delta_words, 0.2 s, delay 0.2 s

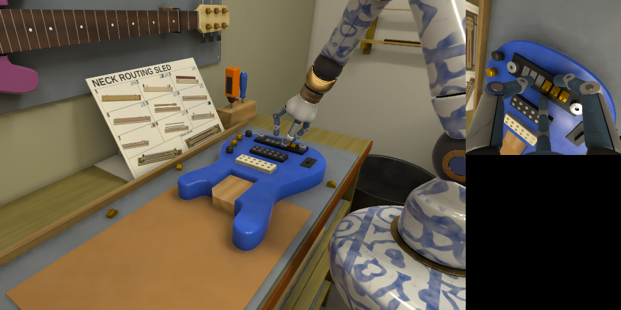R 165 374 857, -33 92 24, 70 40 -59, 38, tips 0 -27 147, 24 14 146, -23 14 146. Base. Camera 459, 1 45 89, 100 -3 0

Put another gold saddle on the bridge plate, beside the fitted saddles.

R left 8 up 14 near 2 ccw 1 open 4t500500500i501502501m499500501 B500500500
